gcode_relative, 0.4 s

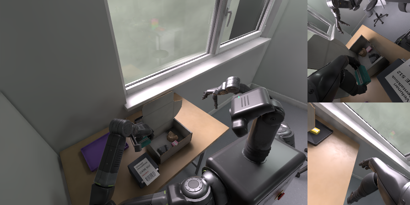R 470 -267 131, 0 0 -100, 100 0 0, 96, tips 15 -12 123, 21 106 124, 4 106 125, -13 107 122, -28 104 102. L 404 261 146, 17 4 -98, -13 99 1, 55, tips 15 -10 125, 24 -80 125, 6 -80 125, -10 -43 56, -22 -41 51. Base. Camera -28 399 774, 69 -33 -64, -47 -88 -5

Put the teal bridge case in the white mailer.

T1 G91 G1 X0.3 Y-0.2 Z-0.2
T2 G91 G1 X26.1 Y-73.4 Z-16.7 A0.8 B-6.9 C5.0 S40.2
